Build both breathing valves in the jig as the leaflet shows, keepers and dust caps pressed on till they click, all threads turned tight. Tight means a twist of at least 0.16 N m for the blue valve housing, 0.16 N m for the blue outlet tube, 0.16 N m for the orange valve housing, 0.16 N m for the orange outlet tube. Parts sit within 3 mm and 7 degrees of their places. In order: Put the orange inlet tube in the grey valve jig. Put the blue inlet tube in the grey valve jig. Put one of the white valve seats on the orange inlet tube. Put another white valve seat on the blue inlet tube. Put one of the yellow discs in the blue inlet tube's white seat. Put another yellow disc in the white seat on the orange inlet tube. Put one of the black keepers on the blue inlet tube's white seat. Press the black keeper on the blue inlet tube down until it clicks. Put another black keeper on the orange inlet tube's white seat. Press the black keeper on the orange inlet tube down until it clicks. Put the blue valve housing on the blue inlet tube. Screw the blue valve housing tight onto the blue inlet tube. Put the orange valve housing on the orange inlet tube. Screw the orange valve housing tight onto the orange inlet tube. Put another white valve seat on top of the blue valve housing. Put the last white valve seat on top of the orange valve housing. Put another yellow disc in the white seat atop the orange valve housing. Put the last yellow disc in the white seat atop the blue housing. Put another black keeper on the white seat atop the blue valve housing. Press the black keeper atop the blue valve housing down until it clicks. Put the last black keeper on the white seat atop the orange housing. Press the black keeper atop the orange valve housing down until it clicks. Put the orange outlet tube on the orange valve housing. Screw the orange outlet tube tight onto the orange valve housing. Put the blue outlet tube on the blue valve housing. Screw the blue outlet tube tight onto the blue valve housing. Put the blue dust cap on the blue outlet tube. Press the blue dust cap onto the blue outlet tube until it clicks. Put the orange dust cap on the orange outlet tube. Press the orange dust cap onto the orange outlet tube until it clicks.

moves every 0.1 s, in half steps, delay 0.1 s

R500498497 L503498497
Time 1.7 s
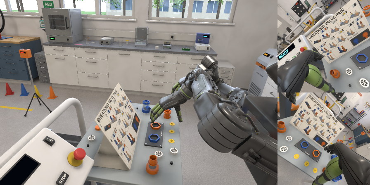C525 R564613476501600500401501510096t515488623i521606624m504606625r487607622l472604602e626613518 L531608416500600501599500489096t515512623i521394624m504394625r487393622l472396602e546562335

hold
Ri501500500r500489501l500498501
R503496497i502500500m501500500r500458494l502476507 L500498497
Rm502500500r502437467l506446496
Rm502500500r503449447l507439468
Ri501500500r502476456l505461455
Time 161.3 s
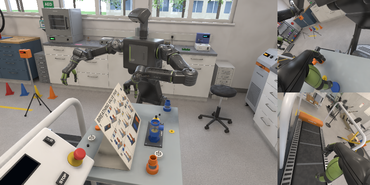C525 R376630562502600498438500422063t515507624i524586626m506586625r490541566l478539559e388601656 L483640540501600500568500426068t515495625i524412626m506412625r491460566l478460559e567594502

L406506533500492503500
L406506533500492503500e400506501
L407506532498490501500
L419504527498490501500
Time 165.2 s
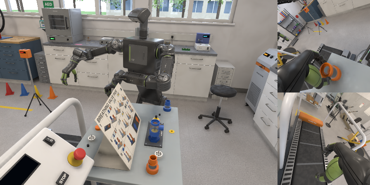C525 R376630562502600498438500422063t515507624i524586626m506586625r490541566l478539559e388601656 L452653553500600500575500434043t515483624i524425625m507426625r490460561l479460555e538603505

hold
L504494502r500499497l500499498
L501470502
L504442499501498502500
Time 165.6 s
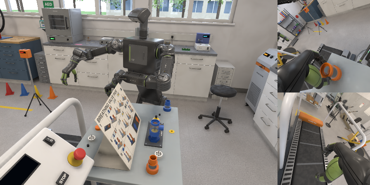C525 R376630562502600498438500422063t515507624i524586626m506586625r490541566l478539559e388601656 L452650554501600500575500434043t515483624i524425625m507426625r491459558l479460553e538602505

L516420492500492503500r499499499l500499499e512454483
L533414481500482500500
L558434463500466500500
L582464449500452500500r500499499l500499499
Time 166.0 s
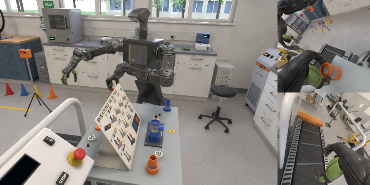C525 R376630562502600498438500422063t515507624i524586626m506586625r490541566l478539559e388601656 L459634549500600500584500446043t515483624i524425625m507426625r490458557l478459552e546593501

L593480440500446500500
L594482438500444500500
L590484439502444499500
L587486436500446497500
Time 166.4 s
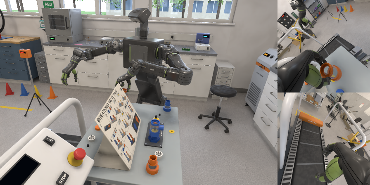C525 R376630562502600498438499422063t515507624i524586626m506586625r490541566l478539559e388601656 L479630535499600500599501485043t515483624i524425625m507426625r490458556l478458551e574590502

L585486433499446498500
L582486430500444500500
L583486427502444499500
L580488424500446497500
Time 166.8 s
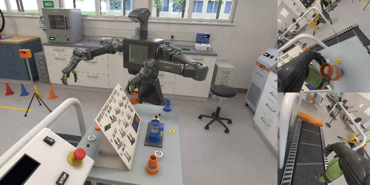C525 R376630562502600498438500422063t515507624i524586626m506586625r490541566l478539559e388601656 L497628520499600501596500527043t515483624i524425625m507426625r490458556l478458551e596585512

L579490423499446498500
L576488422500446500500
L576488422500446500500
L578488421499444498500
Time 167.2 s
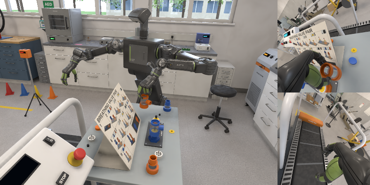C525 R376630562502600498438500422063t515507624i524586626m506586625r490541566l478539559e388601656 L514626502499600501578500563043t515483624i524425625m507426625r490458556l478458551e610580522

L578490421499444498500
L574492426499448498500
L560504443499458498500t503482497m499509497
L541518461499472498500
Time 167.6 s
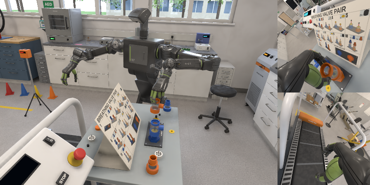C525 R376630562502600498438499422063t515507624i524586626m506586625r490541566l478539559e388601656 L529625487499600500548500588043t515483624i524425625m506426625r490458556l478458551e616577529

L520516481500486500500
hold
hold
Lt500482497
hold
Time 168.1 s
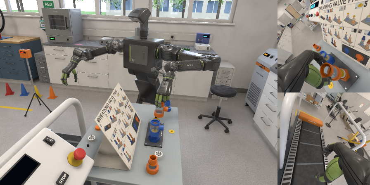C525 R376630562502600498438500422063t515507624i524586626m506586625r490541566l478539559e388601656 L532627484499600501542500591043t517483624i524425625m506427625r490458556l478458551e617577529

hold
L500496503
hold
hold
L500498503
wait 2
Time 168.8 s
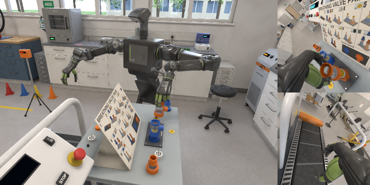C525 R376630562502600498438500422063t515507624i524586626m506586625r490541566l478539559e388601656 L532627484499600500543500591043t516483624i524425625m506427625r490458556l478458551e616577529

L492506506500498497500
L483514511
L483518511502496499500
L491518508
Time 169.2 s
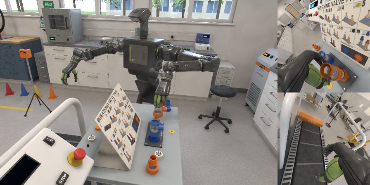C525 R376630562502600498438500422063t515507624i524586626m506586625r490541566l478539559e388601656 L529629485501600501541499591043t516483624i524425625m506427625r490458556l478458551e614579526

L497524505500498500500t500482497
L500528503
L501522502
L501512502
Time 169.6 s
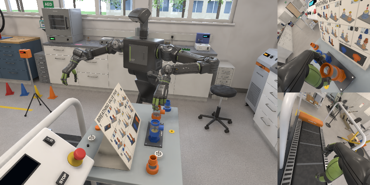C525 R376630562502600498438499422063t515507624i524586626m506586625r490541566l478539559e388601656 L528635486501600501540498592043t515483624i524425625m506427625r490458556l478458551e613581525

L501510502
L501512502
L501512502e497496497
L501510502
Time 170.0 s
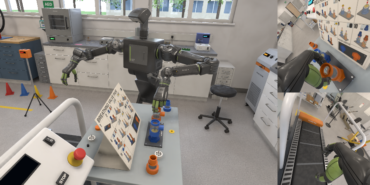C525 R376630562502600498438500422063t515507624i524586626m506586625r490541566l478539559e388601656 L528638486501600501540499592043t515483624i524425625m506427625r490458556l478458551e613581525

L501504502
hold
hold
L501500502500534500500
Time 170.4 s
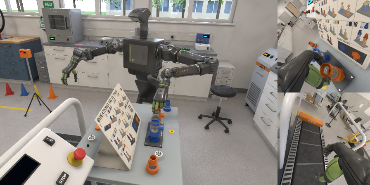C525 R376630562502600498438500422063t515507624i524586626m506586625r490541566l478539559e388601656 L528639486501600501540499592043t515483624i524425625m506427625r490458556l478458551e613581525

L500500500502568499500
L501500502500578500500
L498498501501574502500
L498498501501572502500
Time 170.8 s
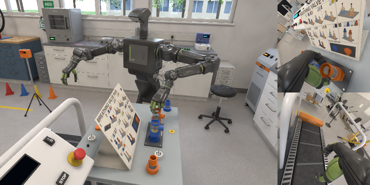C525 R376630562502600498438499422063t515507624i524586626m506586625r490541566l478539559e388601656 L528639486502600501581498559043t515483624i524425625m505427625r490458556l478458551e616578529

L498498501498574501500
L498498501498576501500
L500498503500578500500
L500500503500586500500
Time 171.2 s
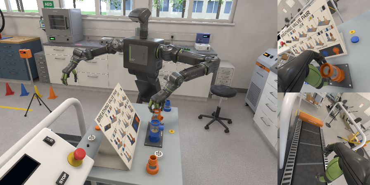C525 R376630562502600498438499422063t515507624i524586626m506586625r490541566l478539559e388601656 L528639486502600500599498514043t515483624i524425625m505427624r490458556l478458551e613580525

L498500504500596500500
L498500504501602502500e437522445
L498500504502604499500
L499500506500602500500
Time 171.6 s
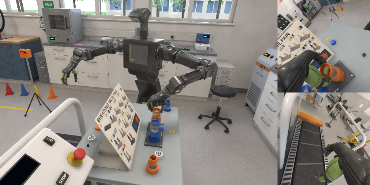C525 R376630562502600498438499422063t515507624i524586626m506586625r490541566l478539559e388601656 L527640486501600499584499446043t515483624i524425625m505427624r490458556l478458551e601585515

L501500507500602500500e425510453
L502500506499602498500
L502500506500596497500t500486498i499507499m501506498
L501500504502560499500t500495500i500502500m500502500
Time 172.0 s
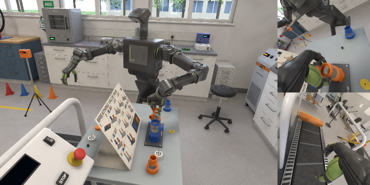C525 R376630562502600498438499422063t515507624i524586626m506586625r490541566l478539559e388602656 L527640487499600498524499403043t515483624i524425625m506427624r490458556l478458551e586587506

Lt500501500i500499500m500499500
L504500502499504498500t500503500i500497500m499497500
Lt500505500i500495500m500495500
Lt500505500i500493500m500492500r500500503l501502503
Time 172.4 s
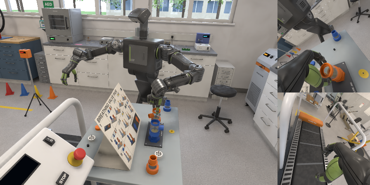C525 R376630562502600498438499422063t515507624i524586626m506586625r490541566l478539559e388601656 L527640487500600499506499400048t516486624i524423625m505425625r490458556l478458551e584587506

Lt500503500i500496500r500501504l501503504
Lt499500500m501496500r500502507l500501504
Lr500500504l501502503
Lr500500504l501502503
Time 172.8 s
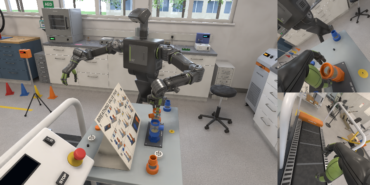C525 R376630562502600498438500422063t515507624i524586626m506586625r490541566l478539559e388601656 L527640487500600499506499400057t515489625i524418625m506418625r490459562l478460555e584587506

L501498502500492500500r500500502l501501503
L501498502500454500500r500500502l500500502
L503498500498414501500r500500502e558494527
L504498499498396501500l500500501
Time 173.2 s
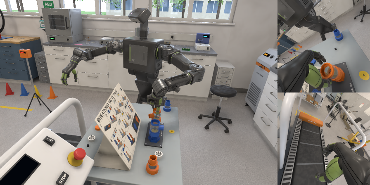C525 R376630562502600498438500422063t515507624i524586626m506586625r490541566l478539559e388601656 L527640487500600499529499404056t515489625i524418625m506418625r490459565l479461558e591587509

L504496499500390503500r500501501l500500501
L504496499500390503500
L503496497498392501500
L502496499498398501500
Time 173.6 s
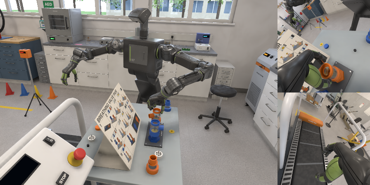C525 R376630562502600498438499422063t515507624i524586626m506586625r490541566l478539559e388601656 L528640486501600499589499455056t515489625i524418625m506418625r490460566l479461559e608583520

L501496502500404503500
L501498502500412503500
L503498503500422500500
L503498503500426500500
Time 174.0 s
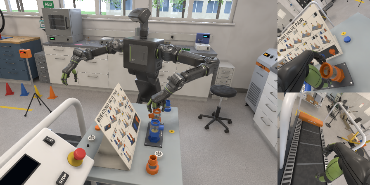C525 R376630562502600498438499422063t515507624i524586626m506586625r490541566l478539559e388601656 L528640486501600499597500523056t515489625i524418625m506418625r490460566l479461559e616579528

L501498502500428500500
L501498502500428500500
L503498500498426501500
L503498500498420501500
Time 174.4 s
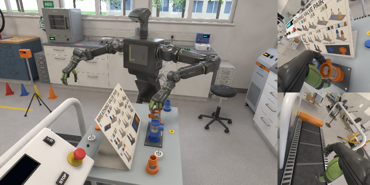C525 R376630562502600498438500422063t515507624i524586626m506586625r490541566l478539559e388601656 L528640486501600500571499570056t515489625i524418625m506418625r490460566l479461559e616579529

L503498500500410500500e466516461
L502496499499400498500t500498500i500501500m500501500
L500496500499396498500t501492499i500504500m500503500r500500499l500499499
L500498503499412498500t500498500i500501500m500501500r499500500l500499500
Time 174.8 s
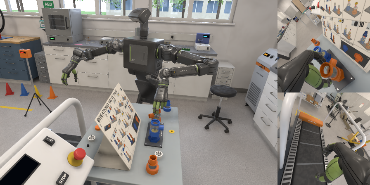C525 R376630562502600498438499422063t515507624i524586626m506586625r490541566l478539559e388601656 L528639486500600500510500599055t515488625i524418625m506418625r490460566l479461559e606585518

L501498502499454498500t501492499i499505500m500504500r500500499l501500499
Lt500502500i500501500m500501500r500500501l501500501
Lt500501500
Lt499503500i500499500l500500501
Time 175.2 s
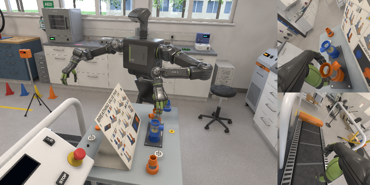C525 R376630562502600498438500422063t515507624i524586626m506586625r490541566l478539559e388601656 L528639486500600500480500598048t515484624i524422625m506421625r490460566l479461559e601587515

Lt500501500
hold
L502500499
hold
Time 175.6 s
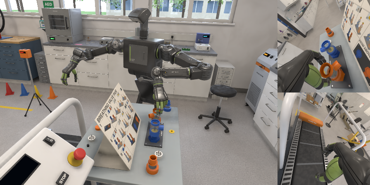C525 R376630562502600498438500422063t515507624i524586626m506586625r490541566l478539559e388601656 L528640486500600500480500598050t515486624i523421625m506421625r490460566l479461560e601587515

hold
hold
L501500502500498500500t500495500i500505500m500504500
hold
Lt500495500i500505500m500504500
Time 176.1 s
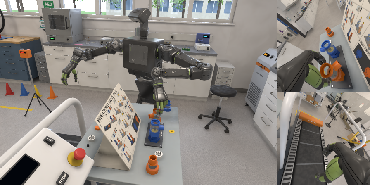C525 R376630562502600498438499422063t515507624i524586626m506586625r490541566l478539559e388601656 L528640486500600500480500598047t515484624i523423625m506422625r490460566l479461560e600587515

L501498502500508500500t500501500i500499500m500504500
L500498500500546500500i500499500m500504500
L502500499500586500500t500496500i500502500m500501500
L504498502501600502500t500488498i500506499m500502499r500500498l500500498
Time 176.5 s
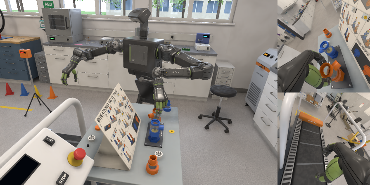C525 R376630562502600498438500422063t515507624i524586626m506586625r490541566l478539559e388601656 L528640486501600500503500600046t515485624i524423625m506426625r490460566l479461560e608584520

L503498503501598502500t500481497i499509499m500504499r500500497
L498498501501590502500t500482497i499510499m500506499l501500497
L498498501500580503500t501482497i499511498m500507498r500500497
L498496501500574503500t501483497m500508498r500500497l501499497
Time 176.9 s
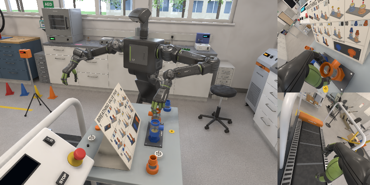C525 R376630562502600498438499422063t515507624i524586626m506586625r490541566l478539559e388601656 L528640486501600500567499574043t515482624i524423626m506425625r490460564l479461557e616579529

L500498500501572502500r500500497
L500498500501572502500r500500497l500500498
L498496501501572502500r500500497l500500498
L500496503500578500500
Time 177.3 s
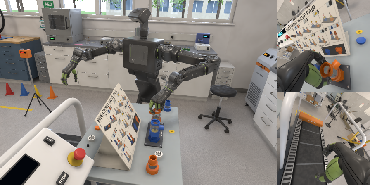C525 R376630562502600498438499422063t515507624i524586626m506586625r490541566l478539559e388601656 L528640486501600500596499530042t515482624i524424625m506426625r490460560l479460554e615579527

L498496504498586501500r500499497l500499498e464514462
L498498504501594502500
L498498504501602502500
L499500506500608500500e426522441
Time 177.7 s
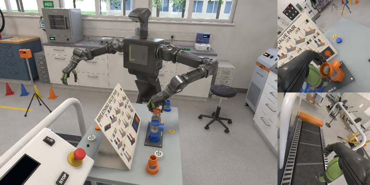C525 R376630562502600498438500422063t515507624i524586626m506586625r490541566l478539559e388601656 L528640486500600500594500465042t515482624i524424625m506426625r490459557l479459552e605584518

L499500506500610500500t502482497r499499499l500499499
L499498506500610500500
L501498504500608500500e416506455
L501498504502592499500t501489498i499506499m500504499
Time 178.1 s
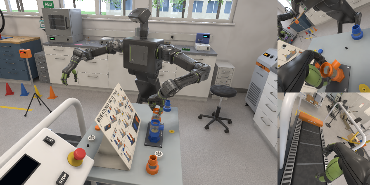C525 R376630562502600498438499422063t515507624i524586626m506586625r490541566l478539559e388601656 L527640486499600500538500408042t515482624i524424625m506426625r490458556l478458551e589587507

L503498503500550497500t500498500i500501500m500501500
L503498503499516498500t499502500i500498500m500498500
Lt499503500i500496500m500496500
Lt500506500i500494500m500493500r500500502l500501501
